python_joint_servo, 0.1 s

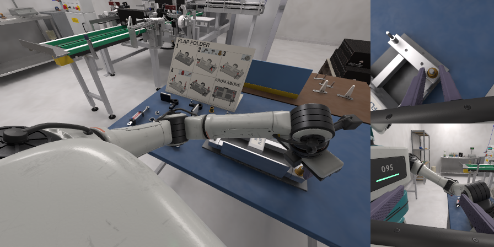R joints 44 34 -18 104 -47 89 -40, 349 -67 316, -40 91 -11, 91 39 -14, 128. L joints 59 16 -58 97 -139 90 39, 558 4 66, 45 -21 -87, -40 -91 1, 31. Torso joints 357. Base. Camera 127 61 483, 50 54 -67, 73 -68 0
right.servo_j([0.768, 0.590, -0.322, 1.812, -0.816, 1.552, -0.702])
right.gripper.move(0.128)
left.servo_j([1.023, 0.273, -1.019, 1.696, -2.432, 1.568, 0.681])
left.gripper.move(0.031)
torso.move(0.357)
base.move(0.000, 0.000, 0.000)

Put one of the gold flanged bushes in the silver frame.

left.servo_j([1.023, 0.274, -1.019, 1.696, -2.432, 1.567, 0.681])
left.gripper.move(0.030)
